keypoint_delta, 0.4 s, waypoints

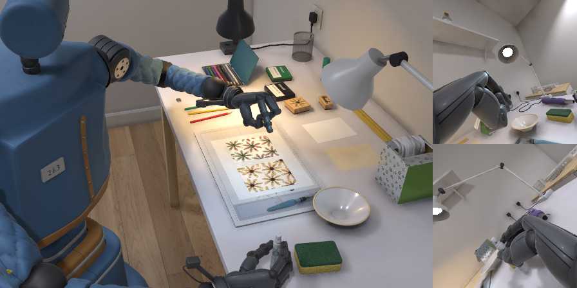R 121 776 700, 51 -6 86, 84 -15 -51, 10, tips 16 33 124, 25 61 125, 6 57 125, -13 54 121. L 130 684 1024, 47 55 -69, -60 78 21, 0, tips 25 -43 81, 24 -48 124, 6 -44 75, -13 -40 67. Camera 856, -1 58 81, 100 1 0

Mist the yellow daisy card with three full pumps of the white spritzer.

R497456549524531486505530495t503529488i499482493m500493497r500496498 L507504504489496491488496490t500500499i500500500m500500500r500500500
